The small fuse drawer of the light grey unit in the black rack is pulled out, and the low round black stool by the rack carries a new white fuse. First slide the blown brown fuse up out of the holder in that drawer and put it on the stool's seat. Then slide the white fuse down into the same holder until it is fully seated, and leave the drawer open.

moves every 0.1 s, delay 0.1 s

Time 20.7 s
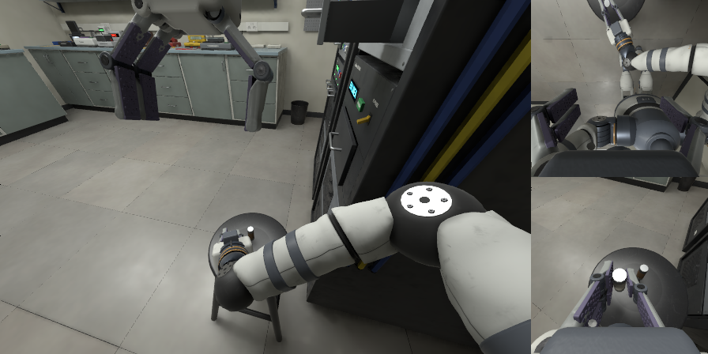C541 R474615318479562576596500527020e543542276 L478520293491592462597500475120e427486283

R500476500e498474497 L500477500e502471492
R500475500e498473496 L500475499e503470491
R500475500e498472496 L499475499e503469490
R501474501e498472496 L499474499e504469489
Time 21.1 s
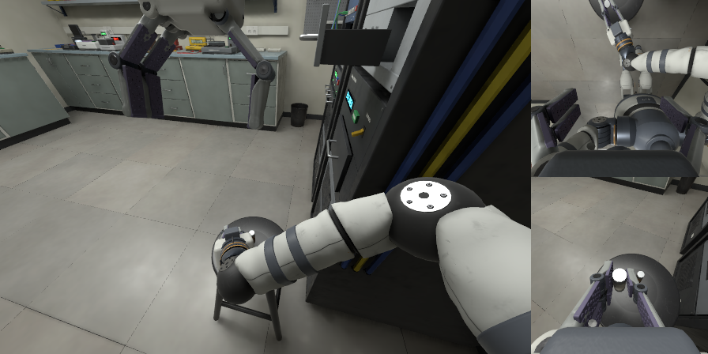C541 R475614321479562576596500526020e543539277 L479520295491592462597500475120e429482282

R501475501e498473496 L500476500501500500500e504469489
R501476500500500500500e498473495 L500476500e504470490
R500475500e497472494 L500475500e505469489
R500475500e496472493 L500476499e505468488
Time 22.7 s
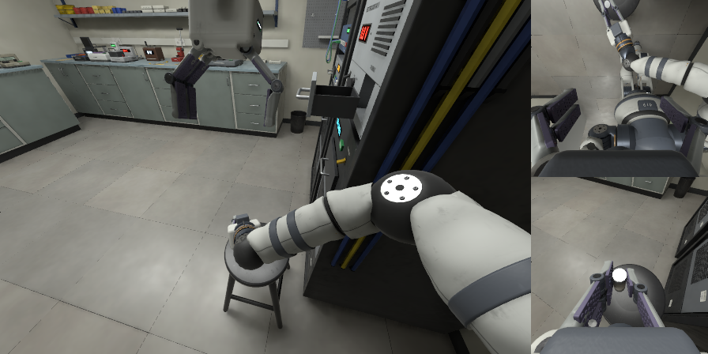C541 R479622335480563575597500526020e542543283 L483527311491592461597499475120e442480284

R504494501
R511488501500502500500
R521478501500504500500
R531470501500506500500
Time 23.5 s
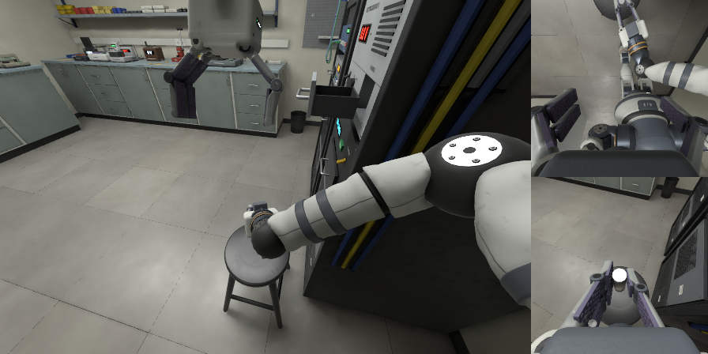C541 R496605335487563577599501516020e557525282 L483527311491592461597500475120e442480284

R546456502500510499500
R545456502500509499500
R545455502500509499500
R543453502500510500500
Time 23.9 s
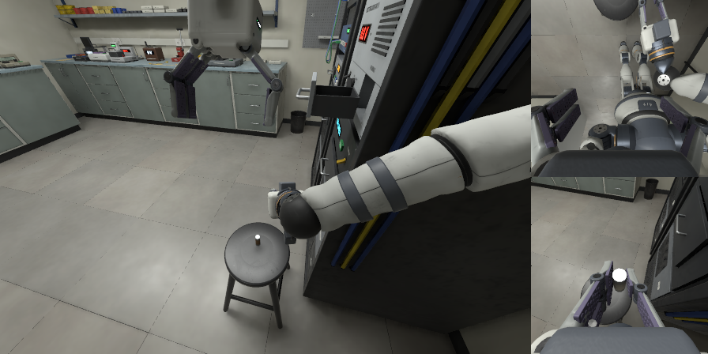C541 R511590335496563578600500505020e567515278 L483527311491592461597500475120e442480284

R540451503500510500500
R536449504500510500500
R533446505500509499500
R528444506500509499500
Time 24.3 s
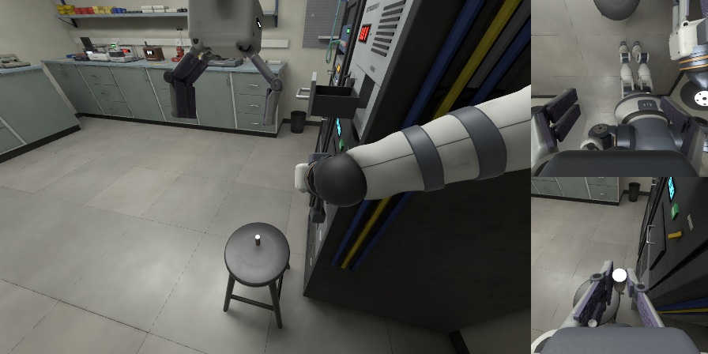C541 R528570336506563578600501492020e579499266 L483527311491592461597500475120e442480284

R522442508500508500500
R517440509500508500500e503479480
R512439510500507500500
R508439511500507500500
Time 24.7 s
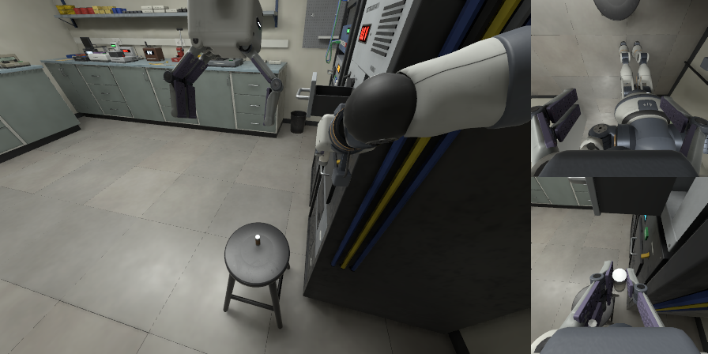C541 R535551338513563577599501483020e581492259 L483527311491592461597500475120e442480284

R506439515501506500500
R506442520501505499500
R509452531501505499500e483498507
R512461542501504500500
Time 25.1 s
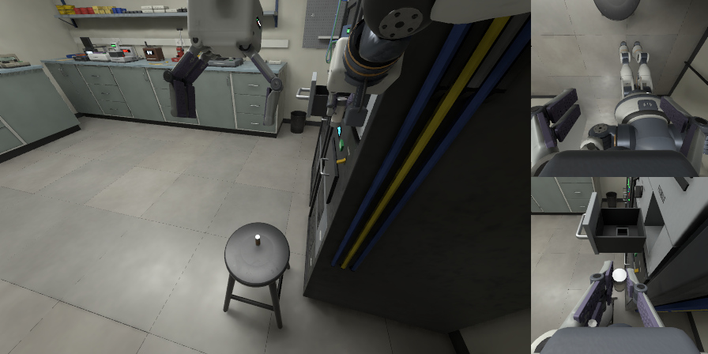C541 R539525345520563575597500474020e575485256 L483527311490592461597500475120e442480284

R514478551
R516489554
R514497548
R512499539
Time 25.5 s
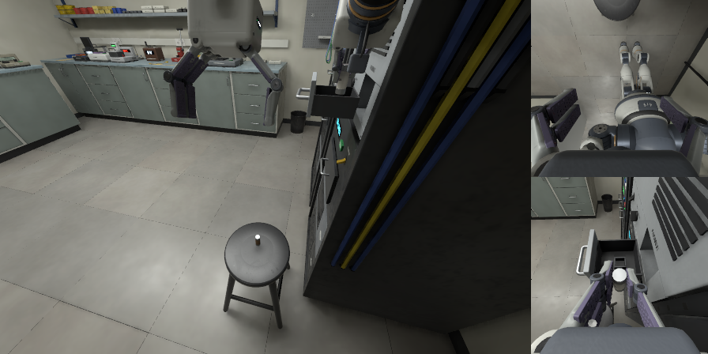C541 R544517364521565573596500472020e566492266 L483527311490592461597500475120e442480284

R507500526
R504501516
R502501508
hold
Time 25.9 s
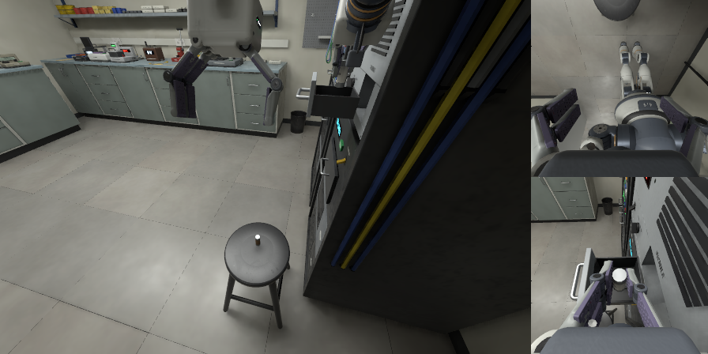C541 R547517373521564574596501472020e561496270 L483527311490592461597500475120e442480284

hold
hold
hold
R501505504500501500500
R502510507
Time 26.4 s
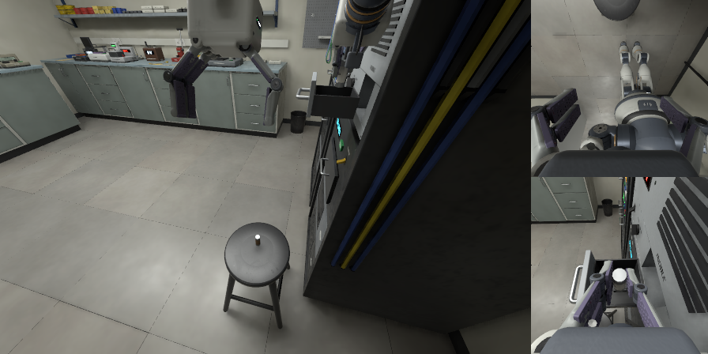C541 R547517373522563575596500472020e561496270 L483527311491592461597500475120e442480284

R503519511
R504523513
R503524509500500499500e502513508
R501520504e506509504
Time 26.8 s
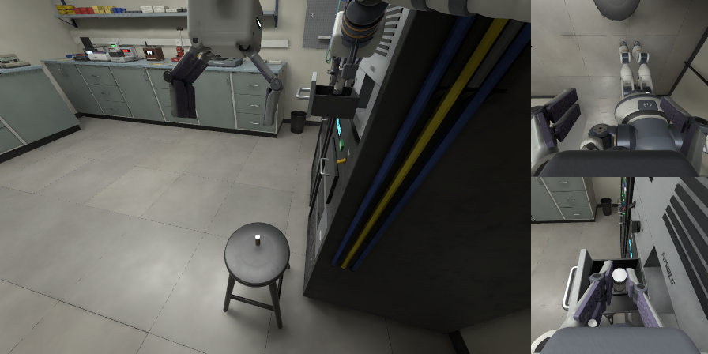C541 R548524377522563574596500471020e560500273 L483527311491592461597500475120e442480284

R500516500
R500513500
R500511500
R500510500
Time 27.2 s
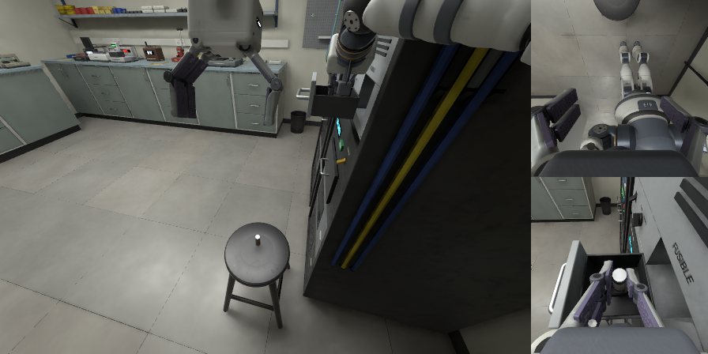C541 R548531378523563574596500471020e562503274 L483527311491592461597500475120e442480284

R500510500
R500509500
hold
R500503499
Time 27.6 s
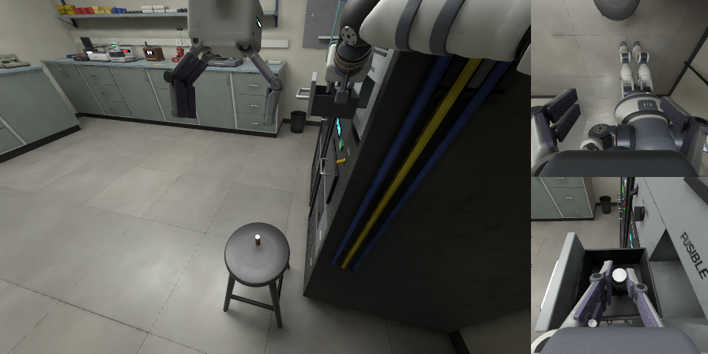C541 R549534378523563574596500471020e563503274 L483527311491592461597500475120e442480284

hold
hold
R500503500499500500520
hold
hold
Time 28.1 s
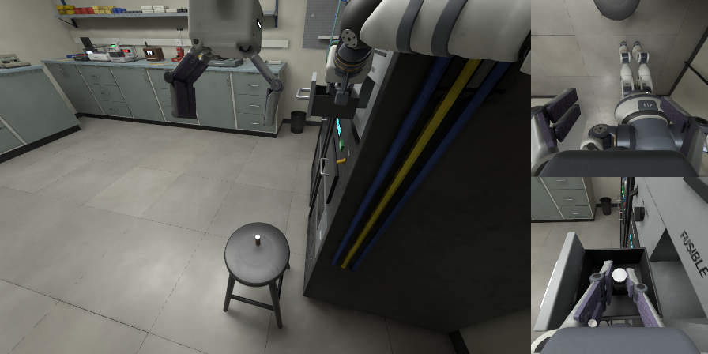C541 R549534378523562575596500471020e563503274 L483527311491592461597500475120e442480284

hold
hold
hold
R500498499
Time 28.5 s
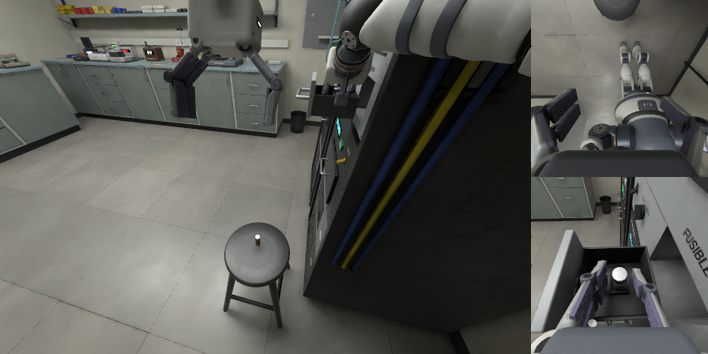C541 R549535378523563574596500471040e563503274 L483527311490592461597500475120e442480284

R499495497
R499489495
R497480490
R495472485
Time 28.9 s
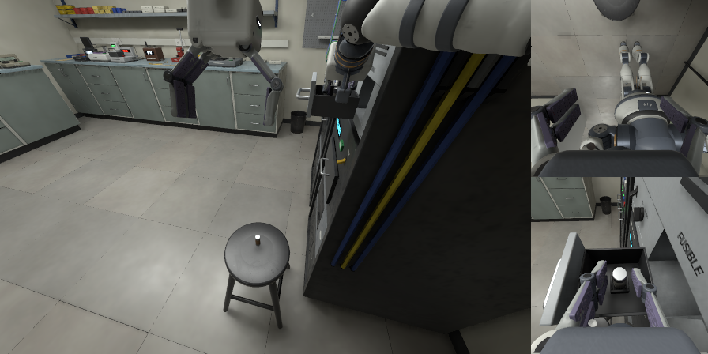C541 R548532377523563574596500471040e563502273 L483527311491592461597500475120e442480284

R493468480
R491470475500500500512e505480487
R487477467e510479482
R482483460499501500523e510478479
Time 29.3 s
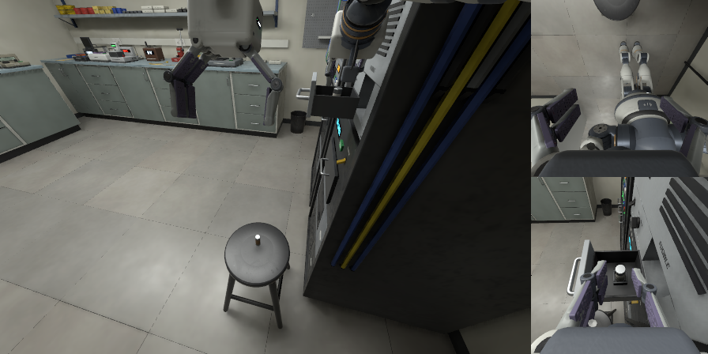C541 R545521369523562575596500471040e565495268 L483527311491592461597500475120e442480284

R479489455e508477477
R477492455499500500525e506479478
R481495462
R486497471
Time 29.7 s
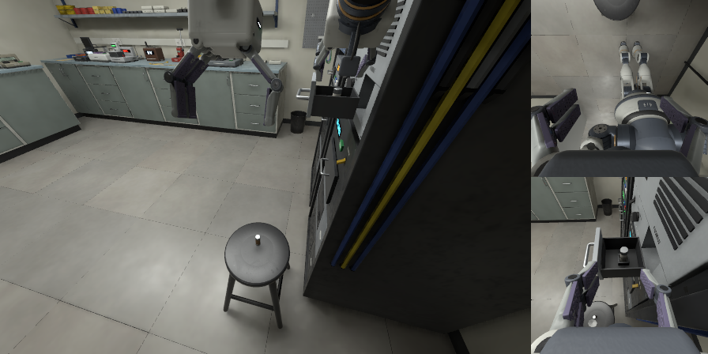C541 R537516353523562575596500471068e568486260 L483527311491592461597500475120e442480284

R492498482
R495500490
R498500496
hold
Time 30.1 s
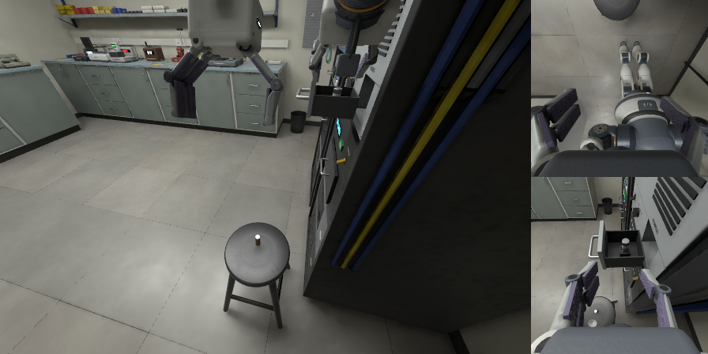C541 R534515346523562575596500471068e569483256 L483527311491592461597500475120e442480284

R499500499
hold
hold
hold
hold
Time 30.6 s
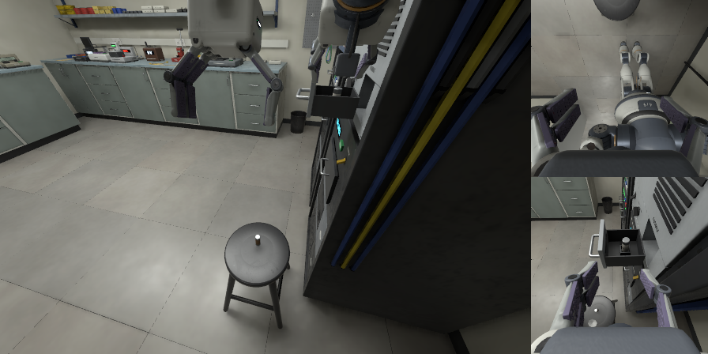C541 R534515346523563574596499471068e569482256 L483527311491592461597500475120e442480284

hold
hold
hold
hold
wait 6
